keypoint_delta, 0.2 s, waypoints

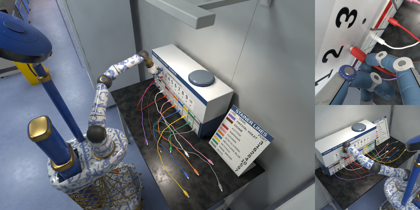R -17 840 1165, 40 89 20, -80 45 -39, 14, tips 0 28 102, 6 2 143, -10 3 145. Base. Camera 1892, -2 70 71, 100 3 0

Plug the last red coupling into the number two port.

R506500501504498503497503499t500500500i482495488m518494489 B500500500
